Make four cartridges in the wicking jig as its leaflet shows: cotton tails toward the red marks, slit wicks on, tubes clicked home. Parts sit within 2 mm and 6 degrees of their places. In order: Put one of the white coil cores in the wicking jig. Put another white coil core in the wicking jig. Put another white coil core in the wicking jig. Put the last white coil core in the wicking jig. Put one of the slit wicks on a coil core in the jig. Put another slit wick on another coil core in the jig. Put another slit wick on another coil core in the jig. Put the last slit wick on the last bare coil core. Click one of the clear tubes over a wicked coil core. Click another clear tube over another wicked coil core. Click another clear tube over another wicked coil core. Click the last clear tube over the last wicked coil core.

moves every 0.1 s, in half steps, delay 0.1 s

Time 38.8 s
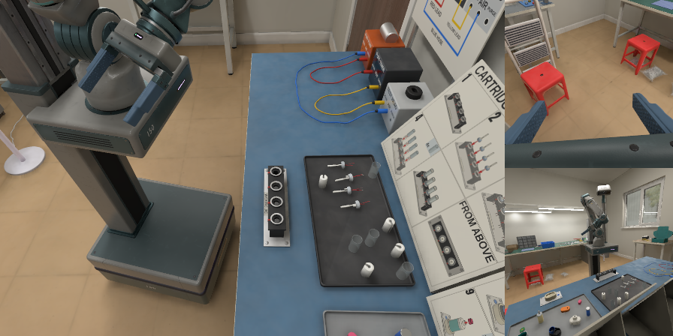C548 R437575353440549437425491565110e405490389

hold
B495500501
B483500504
B471500508
B467500509
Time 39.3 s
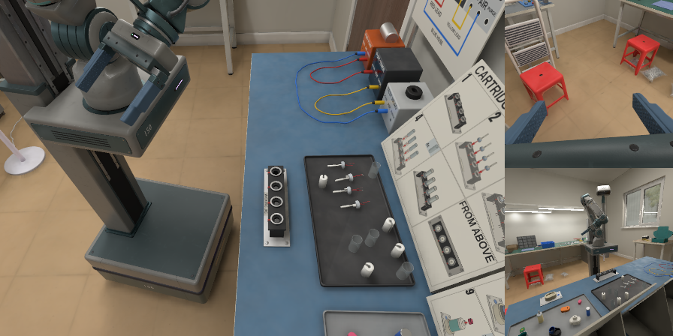C548 R434576354440549437424490565110e403490389

B476500507
hold
hold
hold
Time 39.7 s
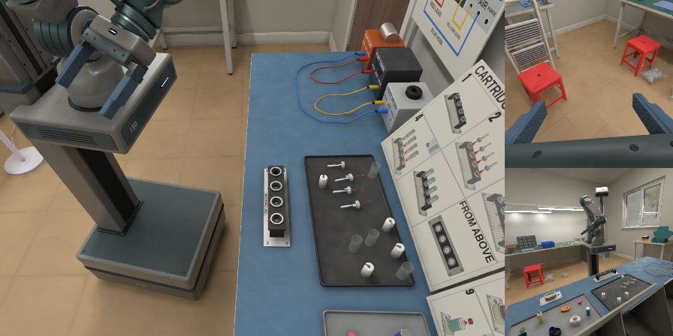C548 R426575357441549436423491563110e394490392

hold
hold
hold
hold
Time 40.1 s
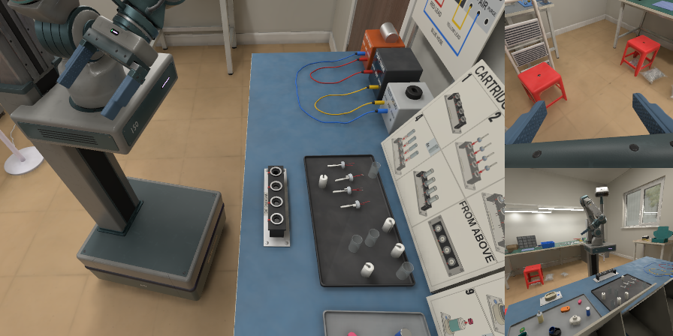C548 R427575357441549436423491563110e394490392

R499504501501500499500
R502516507504504493500
R505532513509508484500
R508550521516514477500e495508482
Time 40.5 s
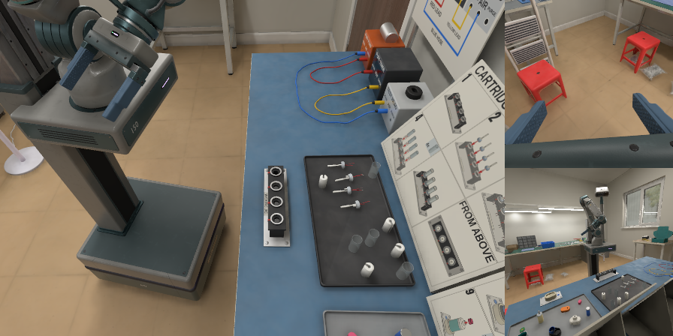C548 R427577357441551437424491564110e394490391

R509564534520520470500e494510478
R517578549526528461500e492514471
R527586564530536454500e486518462
R538588580535546451500e486522457
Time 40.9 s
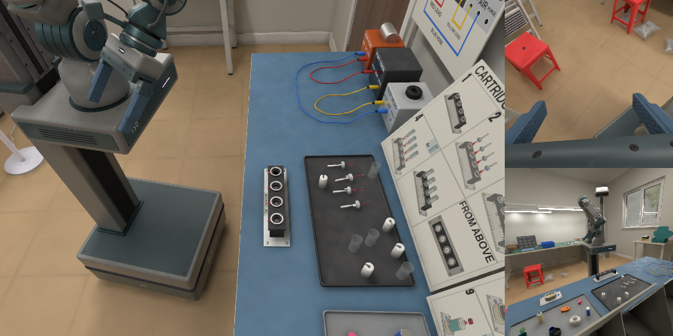C548 R430592366448573456434498575110e393492387

R551584595541558448500e485528452
R565574606545570446500e482532447
R581558612547582448500e480536443
R597538616552594453500
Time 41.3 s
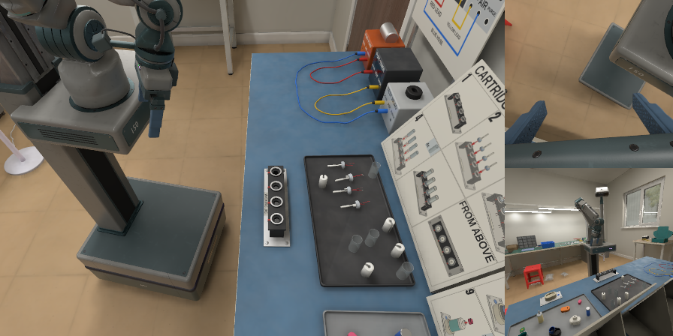C548 R441608385470595498471493595110e391497377

R612516609557604460500
R623494591561612467500
R629476567564616476500e478554438
R631466539567620484500e480560437
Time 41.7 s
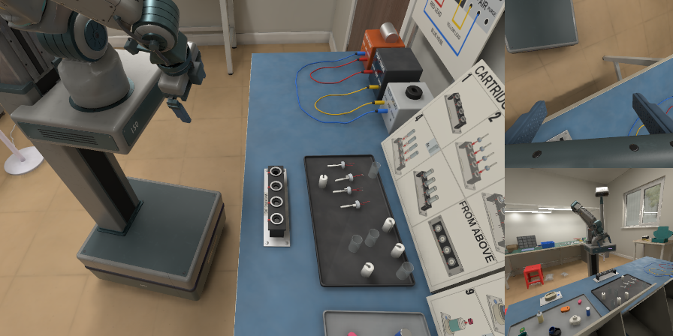C548 R464611406511590543535456583110e388505366

R629460506571622492500e480562440
R618462477572620499500
R605472450574616504500
R586486430571612509500
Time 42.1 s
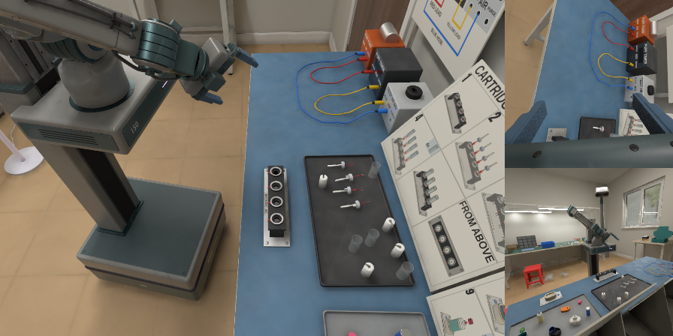C548 R489604406557564551573432505110e386516355

R566502416570606514500
R546516411567600517500
R529530411561592517500e495556465
R513540416554582518500e498546473
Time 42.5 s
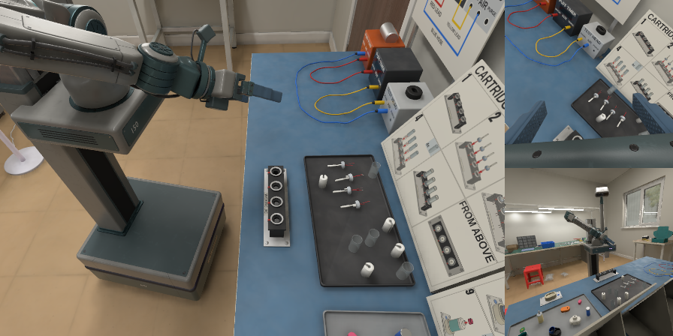C548 R502605390581552527552457427110e384529346

R501544429547572517500
R491544439539562517500
R486542451530550515500
R488536464523540511500
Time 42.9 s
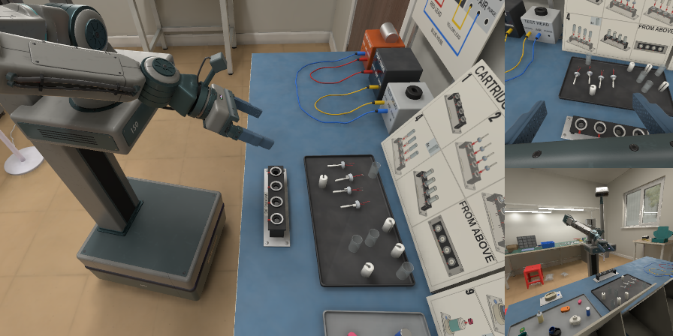C548 R502613377582556506517486402110e383538341

R488526475517528508500
R493516487510516507500
R497506494503508503500
hold
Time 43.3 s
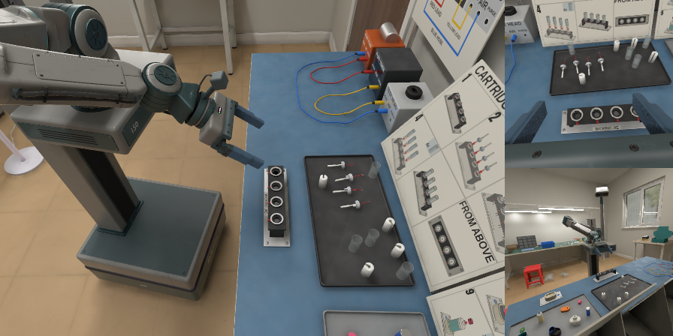C548 R499619372579562497496500400110e383541340

R499500499500500500500
hold
R501500501
R514508508
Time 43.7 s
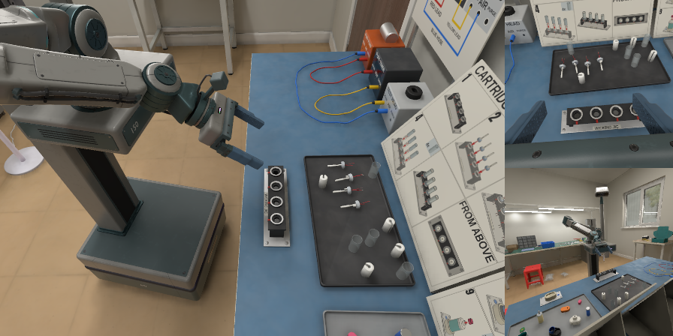C548 R499619372579562496495500400110e383541340

R532520516500502500495
R556534525500502503500
R572544532499504504462
R582548539500504506500
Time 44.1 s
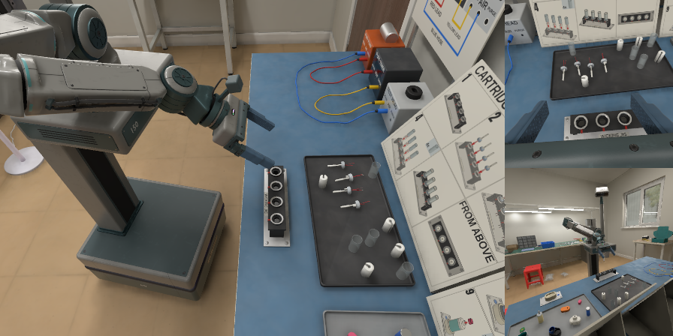C548 R507624375578563496494500400090e392546337

R582552539500506506460
R582550539500508506462e619556505
R580550537500508506479e608554511
R580550537502506507500
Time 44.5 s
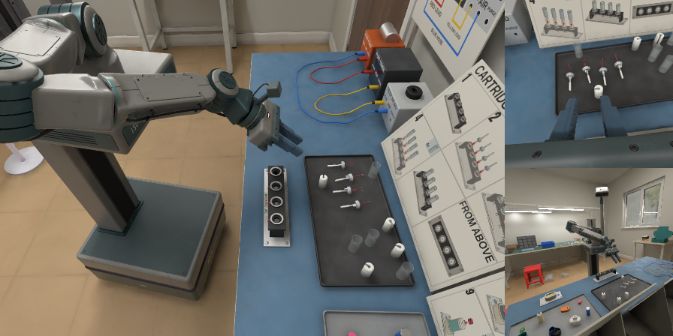C548 R522633382575565493490500400029e417557336

R577552537502506504500
R572548535500506503500
R560544529500504503500
R542532520
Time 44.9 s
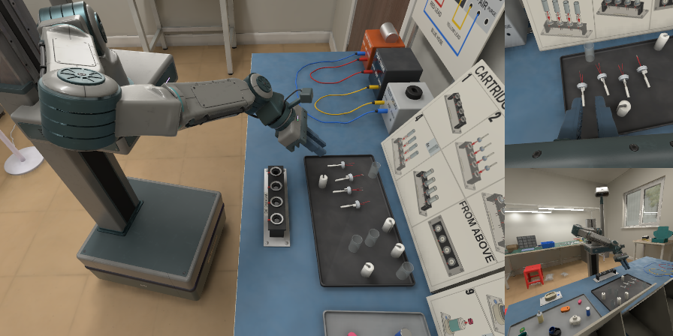C548 R538644389572568490486500401016e437567341

R523522511
R509512503
hold
hold
